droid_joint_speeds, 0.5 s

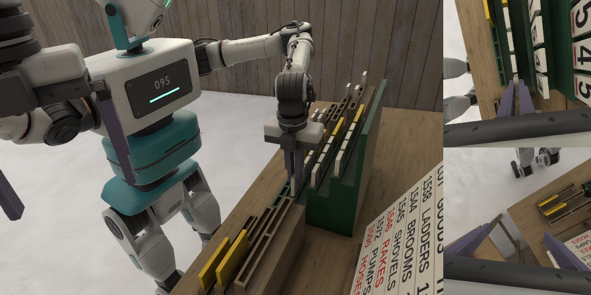R joints 147 57 -115 91 -59 114 -115, 390 -352 401, 0 0 -100, 52 86 0, 128. L joints 99 26 -99 96 96 -90 -13, 455 117 130, -2 10 -99, 99 14 0, 9. Torso joints 352. Base. Camera 740 -436 612, -59 62 -52, 77 63 -13

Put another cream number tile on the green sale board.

[0.00, 0.00, 0.00, 0.00, 0.00, 0.00, 0.00, 0.00, -0.04, 0.00, -0.02, 0.01, -0.04, 0.04, 0.01, 1.00, 0.000, 0.000, 0.000, 0.000]
